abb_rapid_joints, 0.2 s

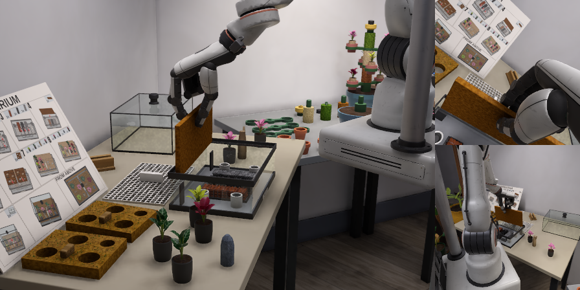R joints -69 6 124 -67 35 74, 330 475 186, 8 -1 -100, 84 53 6, 6, tips 20 52 176, 33 79 178, 8 80 177, -15 61 79, -31 59 72. Torso joints 514. Base. Camera -673 1294 526, 71 -64 -30, -67 -75 0
MoveAbsJ [-69.0,5.6,124.1,-66.9,34.6,73.8], vmax, fine, tool0;
g_MoveTo 5.7;
Set_thumb [20.2,52.1,176.4];
Set_index [32.6,78.8,177.8];
Set_middle [8.2,79.5,177.1];
Set_ring [-14.6,60.6,79.2];
Set_little [-31.2,59.5,72.3];
Set_torso [513.5];
Set_base [0.0,0.0,0.0];

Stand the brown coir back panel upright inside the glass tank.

MoveAbsJ [-68.6,5.8,124.8,-68.4,33.3,76.3], vmax, fine, tool0;
g_MoveTo 0.0;
Set_thumb [24.0,77.1,167.4];
Set_index [30.2,64.9,172.1];
Set_middle [7.9,69.1,172.5];
Set_ring [-14.8,61.4,78.9];
Set_little [-30.3,58.9,72.1];
Set_base [-0.2,0.0,0.0];
